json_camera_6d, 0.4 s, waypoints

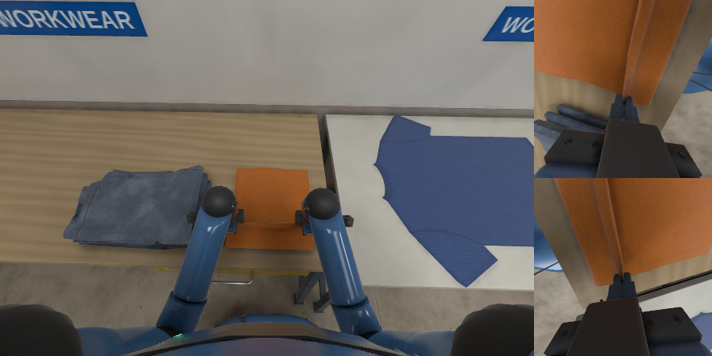R 124 146 763, 0 39 92, 2 -92 39, 5. L -108 142 766, 0 39 92, -2 92 -39, 5. Base. Head 0 55. Camera 1585, 0 -57 -82
{"right": {"position": [0.124, 0.146, 0.763], "rotation": [-1.000, -0.021, 0.011, 0.024, -0.922, 0.386], "gripper": 0.005}, "left": {"position": [-0.108, 0.142, 0.766], "rotation": [1.000, 0.019, -0.011, -0.022, 0.921, -0.389], "gripper": 0.005}, "base": [0.000, 0.000, 0.000], "head": [0.000, 0.958]}

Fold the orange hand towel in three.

{"right": {"position": [0.124, 0.146, 0.762], "rotation": [-1.000, -0.020, 0.012, 0.023, -0.924, 0.382], "gripper": 0.006}, "left": {"position": [-0.109, 0.143, 0.765], "rotation": [1.000, 0.019, -0.010, -0.022, 0.923, -0.385], "gripper": 0.006}, "base": [0.015, -0.001, 0.000], "head": [0.002, 0.959]}
